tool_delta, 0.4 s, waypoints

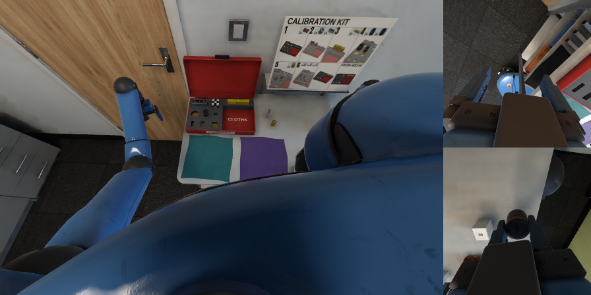R 630 712 487, 1 100 0, 97 -1 24, 41. L -362 659 443, 0 100 0, 93 0 38, 94. Base. Head -22 66. Camera 775, 0 91 41, 100 0 0

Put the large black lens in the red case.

R503486461500500499492 L500500500 B500500500
